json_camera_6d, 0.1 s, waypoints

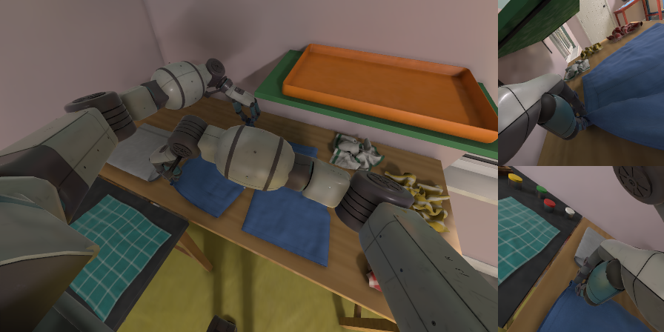R -262 39 654, -1 61 79, -90 -35 26, 0, tips 21 52 151, 31 69 154, 7 68 153. L 0 -211 870, 21 65 73, -94 -7 33, 0, tips 22 -52 151, 31 -71 154, 6 -68 153. Base. Head 26 52. Camera 631, 0 -62 -78
{"right": {"position": [-0.262, 0.039, 0.654], "rotation": [-0.436, 0.708, -0.556, -0.900, -0.352, 0.257], "gripper": 0.000, "thumb": [0.021, 0.052, 0.151], "index": [0.031, 0.069, 0.154], "middle": [0.007, 0.068, 0.153]}, "left": {"position": [0.000, -0.211, 0.870], "rotation": [-0.269, 0.755, -0.598, -0.940, -0.070, 0.334], "gripper": 0.000, "thumb": [0.022, -0.052, 0.151], "index": [0.031, -0.071, 0.154], "middle": [0.006, -0.068, 0.153]}, "base": [0.000, 0.000, 0.000], "head": [0.449, 0.901]}

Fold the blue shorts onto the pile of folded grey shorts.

{"right": {"position": [-0.243, 0.030, 0.626], "rotation": [-0.440, 0.699, -0.564, -0.898, -0.344, 0.274], "gripper": 0.000, "thumb": [0.025, 0.075, 0.141], "index": [0.029, 0.052, 0.146], "middle": [0.007, 0.063, 0.150]}, "left": {"position": [0.012, -0.213, 0.859], "rotation": [-0.272, 0.755, -0.597, -0.937, -0.067, 0.342], "gripper": 0.000, "thumb": [0.025, -0.075, 0.141], "index": [0.030, -0.053, 0.147], "middle": [0.007, -0.062, 0.150]}, "base": [0.000, 0.000, 0.000], "head": [0.449, 0.901]}
